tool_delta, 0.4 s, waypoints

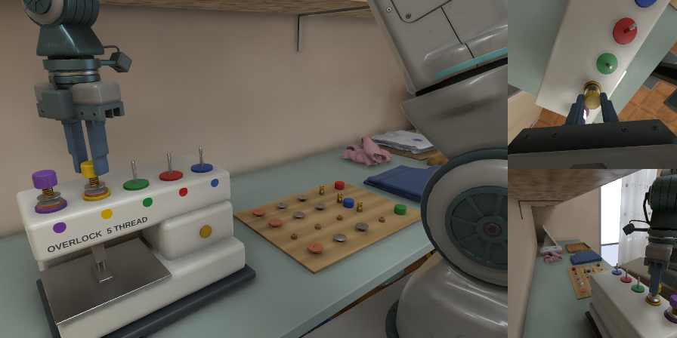R -246 162 483, 0 100 0, 94 0 -34, 26. Base. Camera 418, -1 34 94, 100 2 0

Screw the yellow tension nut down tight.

R501500500500500605491 B500500500
